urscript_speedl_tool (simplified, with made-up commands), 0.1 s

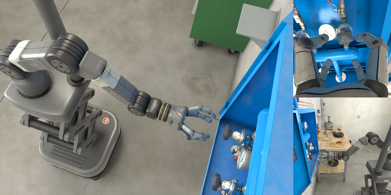R 197 757 266, 93 0 -36, 21 -81 54, 74, tips 0 -43 123, 44 0 123, 0 44 123, -44 0 123. Camera 1851, 1 90 44, 100 -1 0

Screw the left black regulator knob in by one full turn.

speedl(in_tool([0.016, 0.009, 0.089, 0.00, 0.00, 0.00]), a=5)
rq_move(110)
set_thumb([0.000, 0.017, -0.001])
set_index([-0.016, 0.000, -0.002])
set_middle([0.000, -0.016, -0.002])
set_ring([0.016, 0.000, -0.002])
